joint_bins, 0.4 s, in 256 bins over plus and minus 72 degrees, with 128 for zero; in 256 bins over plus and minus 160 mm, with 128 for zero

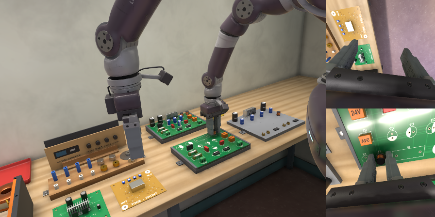R joints 15 39 47 70 1 24 19, 454 -292 29, 0 1 -100, 57 82 1, 24. L joints -1 37 -3 100 0 46 37, 494 178 235, 0 0 -100, -59 81 0, 94. Torso joints 756. Base. Camera 205 538 482, 47 -81 -36, -88 -46 -11

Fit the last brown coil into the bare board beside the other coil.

128 124 128 131 128 130 128 83 128 128 128 128 128 128 128 255 128 128 128 128
